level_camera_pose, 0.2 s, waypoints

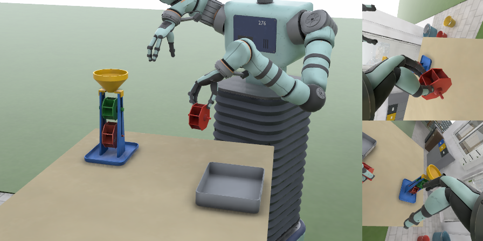R -52 274 1494, 0 100 0, -63 0 -77, 81, tips 13 -10 103, 18 89 104, 3 90 105. L 75 402 1379, -18 91 -36, 89 0 -46, 30, tips 12 -17 104, 18 -60 105, 4 -60 105. Base. Camera 1366, 1 31 95, 100 -3 0
R487568623500600500437500423081t500500500i500500500m500500500 L519600595482591464589500454030t500500500i500500500m500500500 B500500500

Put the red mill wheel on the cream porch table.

R487568624500600500437500423081 L519600595481591464589500454015t503473492i499518495m500510497 B513459537
